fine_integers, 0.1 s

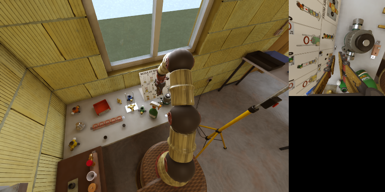R 626 -228 109, 0 0 -100, -98 -18 0, 12. Base. Camera 50 160 943, 57 -23 -79, -38 -93 0
62610,-22787,10913,24164,-20057,-59,1245,0,0,0

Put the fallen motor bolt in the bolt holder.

63227,-22991,8911,24220,-20073,66,1245,6,0,4
